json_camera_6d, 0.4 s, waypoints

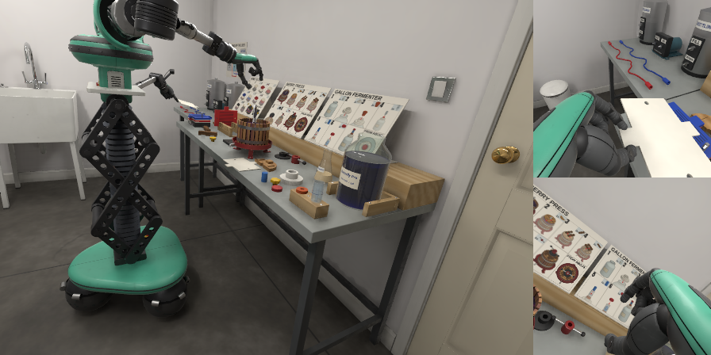R -50 -394 1137, 35 75 56, 80 -55 24, 32, tips 15 14 124, 15 79 125, 6 44 74, -10 40 66, -22 39 59. L -606 -521 1866, 46 68 58, 42 41 -81, 12, tips 17 -29 124, 17 -67 125, 7 -45 63, -10 -43 56, -22 -42 51. Base. Camera 1184, 10 -93 -35
{"right": {"position": [-0.050, -0.394, 1.137], "rotation": [-0.490, -0.358, 0.795, 0.798, -0.551, 0.244], "gripper": 0.032, "thumb": [0.015, 0.014, 0.124], "index": [0.015, 0.079, 0.125], "middle": [0.006, 0.044, 0.074], "ring": [-0.010, 0.040, 0.066], "little": [-0.022, 0.039, 0.059]}, "left": {"position": [-0.606, -0.521, 1.866], "rotation": [0.787, -0.610, 0.093, 0.415, 0.411, -0.811], "gripper": 0.012, "thumb": [0.017, -0.029, 0.124], "index": [0.017, -0.067, 0.125], "middle": [0.007, -0.045, 0.063], "ring": [-0.010, -0.043, 0.056], "little": [-0.022, -0.042, 0.051]}, "base": [0.000, 0.000, 0.000]}

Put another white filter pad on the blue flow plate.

{"right": {"position": [-0.049, -0.394, 1.137], "rotation": [-0.490, -0.358, 0.795, 0.798, -0.551, 0.244], "gripper": 0.032, "thumb": [0.015, 0.014, 0.124], "index": [0.015, 0.080, 0.125], "middle": [0.006, 0.044, 0.073], "ring": [-0.010, 0.041, 0.065], "little": [-0.021, 0.039, 0.059]}, "left": {"position": [-0.623, -0.509, 1.884], "rotation": [0.706, -0.696, 0.135, 0.496, 0.348, -0.795], "gripper": 0.000, "thumb": [0.022, -0.060, 0.111], "index": [0.020, -0.035, 0.111], "middle": [0.007, -0.045, 0.063], "ring": [-0.010, -0.042, 0.056], "little": [-0.022, -0.042, 0.051]}, "base": [0.000, -0.001, -0.001]}
